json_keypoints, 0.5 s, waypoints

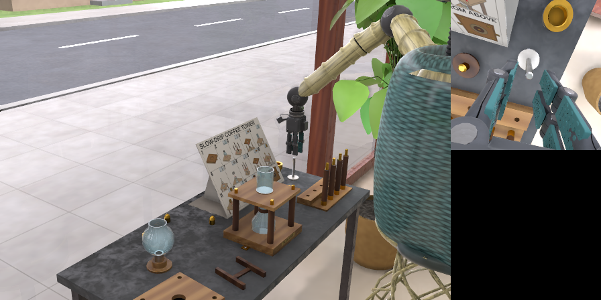R 694 -583 141, -1 1 -100, -7 -100 -1, 32. Base. Camera -118 1305 919, 49 -79 -36, -85 -53 1
{"arm": {"points": [695.4, -583.7, 260.7, 695.7, -556.6, 140.9, 692.1, -608.9, 140.6]}, "base": [0.0, 0.0, 0.000]}

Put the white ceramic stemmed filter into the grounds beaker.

{"arm": {"points": [696.5, -588.3, 215.2, 697.7, -562.1, 95.2, 693.8, -614.3, 95.2]}, "base": [-0.1, 0.0, 0.000]}
